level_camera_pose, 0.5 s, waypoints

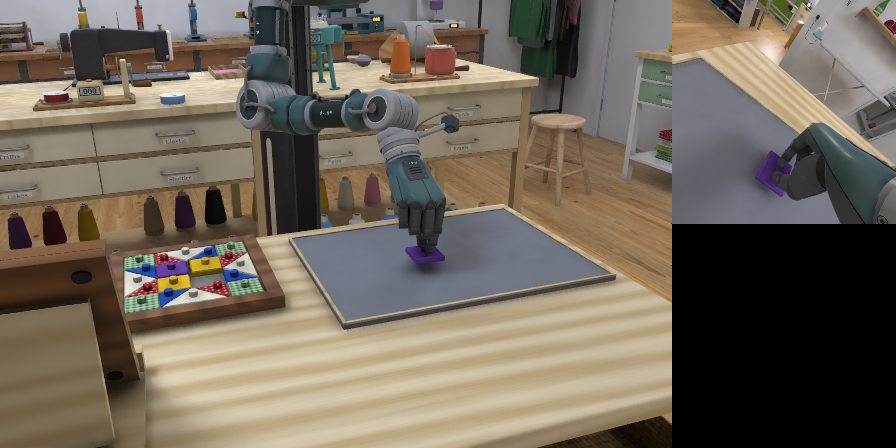R 135 406 945, 2 100 0, 31 -1 -95, 1, tips 15 34 124, 16 56 126, 6 44 67, -10 41 58, -21 40 53. Base. Camera 458, -1 36 93, 100 2 0
R534602486502600500531499405001t500500500i500500500m500500500r500500500l500500500 B500500500

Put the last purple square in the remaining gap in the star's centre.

R505597471502600499533499406000t501515495i502487494m500501497r500501498l500502498
